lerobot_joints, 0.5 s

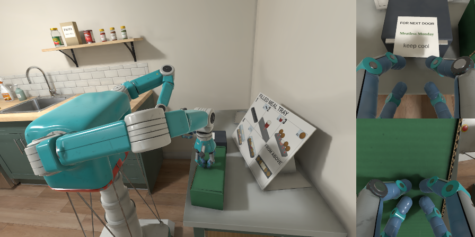R joints 105 32 -99 82 -70 70 121, 496 -64 92, 0 0 -100, -56 83 0, 18, tips 0 -16 123, 16 0 123, 0 16 123, -15 0 123. L joints 96 60 -110 143 -159 78 73, 442 191 97, 78 -7 -62, 38 -74 55, 36, tips 0 25 123, 25 0 123, 0 -25 123, -25 0 123. Torso joints 379. Base. Camera 472 -659 584, -11 90 -42, 99 7 -11
{"right_j1.pos": 105.3, "right_j2.pos": 31.9, "right_j3.pos": -99.0, "right_j4.pos": 81.8, "right_j5.pos": -70.2, "right_j6.pos": 70.4, "right_j7.pos": 121.1, "right_grip.pos": 14, "right_thumb_x.pos": 0.0, "right_thumb_y.pos": -16.0, "right_thumb_z.pos": 123.2, "right_index_x.pos": 15.5, "right_index_y.pos": 0.0, "right_index_z.pos": 123.3, "right_middle_x.pos": 0.0, "right_middle_y.pos": 15.6, "right_middle_z.pos": 123.1, "right_ring_x.pos": -15.4, "right_ring_y.pos": 0.0, "right_ring_z.pos": 122.6, "left_j1.pos": 96.4, "left_j2.pos": 59.6, "left_j3.pos": -109.5, "left_j4.pos": 142.5, "left_j5.pos": -158.6, "left_j6.pos": 78.5, "left_j7.pos": 73.1, "left_grip.pos": 29, "left_thumb_x.pos": 0.0, "left_thumb_y.pos": 24.7, "left_thumb_z.pos": 123.3, "left_index_x.pos": 24.6, "left_index_y.pos": 0.0, "left_index_z.pos": 123.3, "left_middle_x.pos": 0.0, "left_middle_y.pos": -24.9, "left_middle_z.pos": 123.2, "left_ring_x.pos": -24.8, "left_ring_y.pos": 0.0, "left_ring_z.pos": 123.2, "t1.pos": 378.6, "forward.pos": 0.0, "left.pos": 0.0, "turn_left.pos": 0.0}

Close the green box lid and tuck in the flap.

{"right_j1.pos": 106.3, "right_j2.pos": 33.4, "right_j3.pos": -98.4, "right_j4.pos": 82.3, "right_j5.pos": -69.3, "right_j6.pos": 71.7, "right_j7.pos": 120.2, "right_grip.pos": 15, "right_thumb_x.pos": 0.0, "right_thumb_y.pos": -16.0, "right_thumb_z.pos": 123.3, "right_index_x.pos": 16.4, "right_index_y.pos": 0.0, "right_index_z.pos": 123.7, "right_middle_x.pos": 0.0, "right_middle_y.pos": 15.7, "right_middle_z.pos": 123.1, "right_ring_x.pos": -15.7, "right_ring_y.pos": 0.0, "right_ring_z.pos": 122.7, "left_j1.pos": 92.7, "left_j2.pos": 59.9, "left_j3.pos": -107.6, "left_j4.pos": 140.4, "left_j5.pos": -161.4, "left_j6.pos": 77.0, "left_j7.pos": 70.4, "left_grip.pos": 21, "left_thumb_x.pos": 0.0, "left_thumb_y.pos": 19.7, "left_thumb_z.pos": 123.3, "left_index_x.pos": 19.6, "left_index_y.pos": 0.0, "left_index_z.pos": 123.3, "left_middle_x.pos": 0.0, "left_middle_y.pos": -19.9, "left_middle_z.pos": 123.2, "left_ring_x.pos": -19.8, "left_ring_y.pos": 0.0, "left_ring_z.pos": 123.2, "t1.pos": 376.8, "forward.pos": 0.0, "left.pos": 0.0, "turn_left.pos": 0.0}
